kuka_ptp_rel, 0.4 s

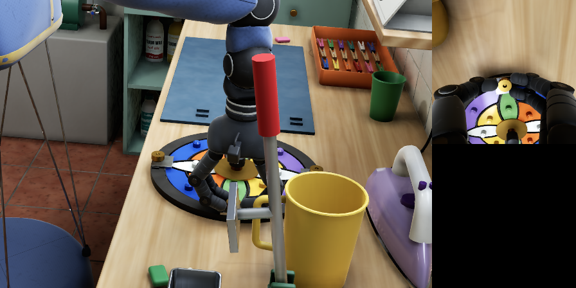R joints 114 60 -125 95 -76 10 -53, 750 -549 865, -1 0 -100, -100 7 1, 21, tips 0 -22 159, 15 21 160, -15 21 161. Torso joints 613. Base. Camera 869 -1579 1522, -14 88 -46, 98 19 7

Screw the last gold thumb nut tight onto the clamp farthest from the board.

PTP_REL {A1 2.57, A2 -0.70, A3 -3.95, A4 0.81, A5 2.32, A6 0.87, A7 -40.30}
GRIP(21.1)
